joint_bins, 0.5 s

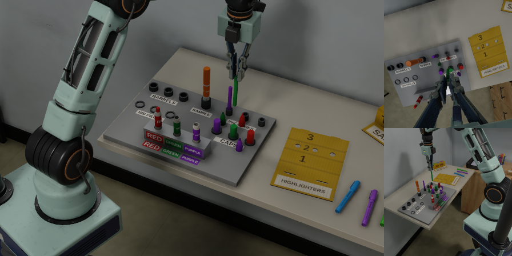R joints -8 32 -13 79 7 68 -24, 591 -2 233, 2 0 -100, 32 -95 1, 10. Torso joints 361. Base. Camera -453 -878 1270, 52 52 -67, 71 -70 0

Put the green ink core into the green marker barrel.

101 71 131 204 115 107 157 13 128 128 128 128
